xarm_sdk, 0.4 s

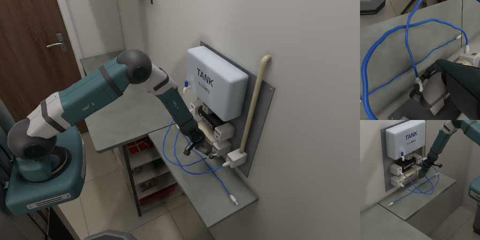R 663 47 949, 61 -50 -61, 1 78 -63, 2, tips 24 34 106, 19 56 108, 6 45 63. Camera 287 -561 1775, 26 71 -65, 94 -34 0
arm.set_servo_cartesian([663.0, 46.6, 949.0, -134.4, 28.5, -154.5])
arm.set_gripper_position(14)
arm.move_thumb(23.9, 34.0, 106.4)
arm.move_index(18.6, 56.1, 107.7)
arm.move_middle(6.5, 45.2, 63.0)

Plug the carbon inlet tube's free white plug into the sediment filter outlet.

arm.set_servo_cartesian([664.8, 47.1, 948.9, -134.2, 28.4, -154.5])
arm.set_gripper_position(0)
arm.move_thumb(23.4, 58.8, 90.3)
arm.move_index(24.8, 32.6, 87.4)
arm.move_middle(6.5, 45.3, 63.0)
